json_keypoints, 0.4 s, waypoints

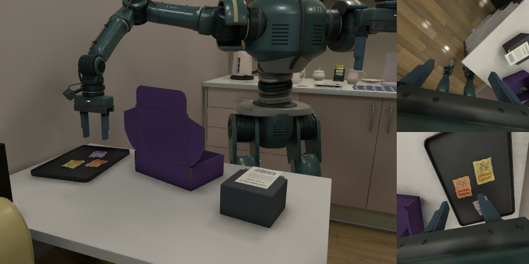R 189 -657 99, 2 -1 -100, -47 -88 0, 58. L 498 45 331, 0 0 -100, 0 -100 0, 110. Base. Camera 1220 -486 377, -96 14 -26, 14 99 1
{"right": {"points": [187.2, -655.0, 219.4, 207.8, -622.1, 99.4, 171.1, -691.1, 99.6]}, "left": {"points": [498.2, 45.1, 450.8, 498.2, -19.8, 330.8, 498.2, 110.2, 330.8]}, "base": [0.0, 0.0, 0.000]}

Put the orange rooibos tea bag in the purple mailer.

{"right": {"points": [188.9, -657.3, 208.9, 209.1, -624.2, 88.8, 172.9, -693.5, 89.0]}, "left": {"points": [497.9, 45.6, 450.9, 498.0, -19.4, 330.9, 497.9, 110.6, 330.9]}}
